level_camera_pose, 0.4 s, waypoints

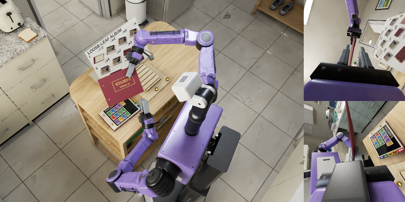R -89 1148 821, -34 50 -80, -34 73 60, 8. L -4 1267 722, -20 -67 71, -33 73 59, 30. Base. Camera 1453, 3 87 50, 100 -3 0
R478787455466550420466573560008 L499817430480433571467573559030 B500500500

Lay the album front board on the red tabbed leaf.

R478787455466550420466573560000 L493798450480433571466573560030
